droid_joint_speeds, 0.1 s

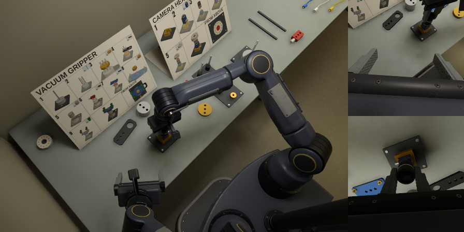R joints -2 68 59 77 113 -86 -97, 487 55 92, -1 0 -100, 25 97 0, 32. L joints 1 -10 -16 123 22 42 103, 392 250 218, 51 -43 -74, -64 -76 1, 110. Torso joints 511. Base. Camera 221 344 1064, 26 -33 -91, -70 -71 6

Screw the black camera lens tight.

[-0.07, -0.14, -0.23, 0.04, 0.19, 0.19, 1.94, 0.80, 0.00, 0.00, 0.00, 0.00, 0.00, 0.00, 0.00, 0.00, 0.000, 0.000, 0.000, 0.00]
